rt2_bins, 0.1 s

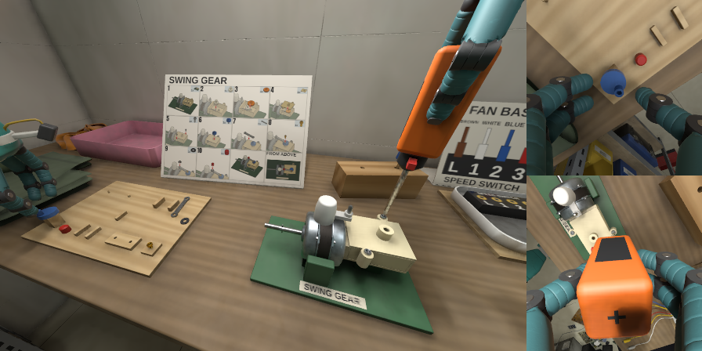R 419 -166 252, 2 1 -100, 83 -56 2, 36, tips 0 -26 145, 12 26 146, -12 27 146. L 410 457 75, 0 0 -100, -80 -60 0, 40, tips 0 29 145, 12 -28 147, -12 -28 146. Base. Head 5 32. Camera 197 8 288, 84 8 -53, 9 -100 0

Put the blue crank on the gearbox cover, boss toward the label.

0 128 128 130 128 128 128 213 128 128 128 128 128 128 128 128 128 128 128 127 128 128 128 174 128 128 128 128 128 128 128 128 128 128 128 128 128 128
